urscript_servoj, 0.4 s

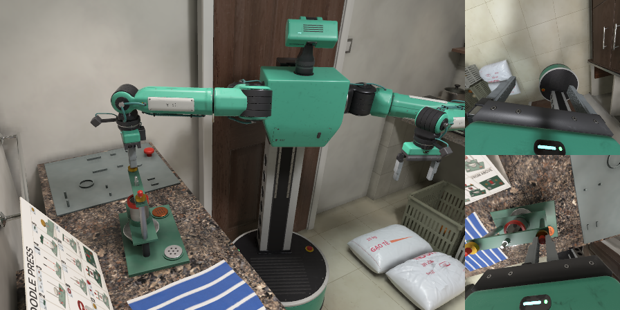R joints 108 -3 89 97 72 90 -21, 450 -620 250, -1 -1 -100, -95 -30 1, 14. L joints 84 68 -72 126 96 -102 58, 448 317 188, 0 0 -100, 0 -100 0, 110. Torso joints 682. Base. Camera 1448 -391 814, -88 7 -47, 7 100 3
servoj([1.8791, -0.0546, 1.5515, 1.6886, 1.2597, 1.5632, -0.3681]) # right
rq_move(223) # right
servoj([1.4741, 1.1909, -1.2569, 2.2010, 1.6741, -1.7719, 1.0164]) # left
rq_move(0) # left
set_torso([0.682])
set_base([0.000, 0.000, 0.0000])

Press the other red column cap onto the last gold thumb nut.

servoj([1.8789, -0.0535, 1.5509, 1.6867, 1.2587, 1.5638, -0.3676]) # right
rq_move(141) # right
set_base([0.000, 0.000, -0.0001])
